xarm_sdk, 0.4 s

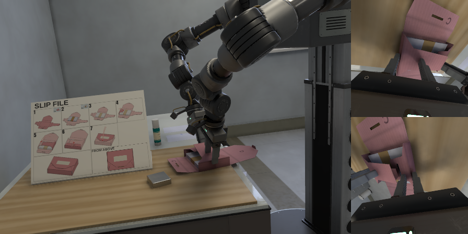R 396 -104 48, -1 42 -91, 2 -91 -42, 17. L 414 35 53, 0 -33 -94, 2 -94 33, 51. Base. Camera 755 966 432, -23 -94 -23, -96 26 -10
right.set_servo_cartesian([396.1, -104.2, 47.9, -155.0, 0.0, 1.0])
right.set_gripper_position(130)
left.set_servo_cartesian([413.7, 35.2, 53.3, 160.8, 0.3, 0.9])
left.set_gripper_position(391)
base.move(0.0, 0.0, 0.0)

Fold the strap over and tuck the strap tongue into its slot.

right.set_servo_cartesian([396.2, -105.2, 47.5, -155.0, 0.0, 1.0])
left.set_servo_cartesian([413.6, 33.3, 52.0, 164.9, 0.2, 0.9])
left.set_gripper_position(390)
